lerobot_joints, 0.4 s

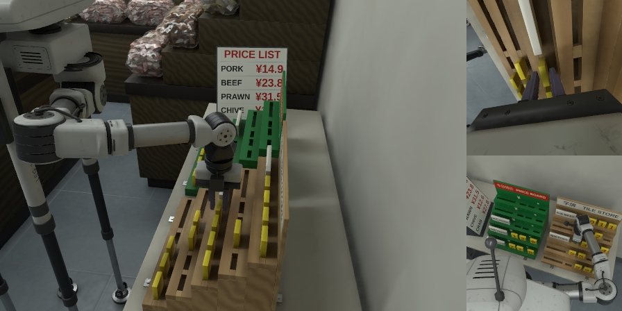R joints 80 100 -93 113 -82 83 -59, 659 -187 169, 1 -1 -100, 100 0 1, 22. Torso joints 685. Base. Camera 761 -900 783, -8 84 -54, 99 11 3
{"j1.pos": 80.3, "j2.pos": 100.5, "j3.pos": -92.9, "j4.pos": 112.6, "j5.pos": -81.9, "j6.pos": 83.2, "j7.pos": -58.5, "grip.pos": 20, "t1.pos": 685.2, "forward.pos": 0.0, "left.pos": 0.0, "turn_left.pos": 0.0}

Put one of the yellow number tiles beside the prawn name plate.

{"j1.pos": 80.1, "j2.pos": 99.6, "j3.pos": -94.2, "j4.pos": 112.7, "j5.pos": -83.2, "j6.pos": 82.3, "j7.pos": -58.3, "grip.pos": 0, "t1.pos": 685.2, "forward.pos": 0.0, "left.pos": 0.0, "turn_left.pos": 0.0}
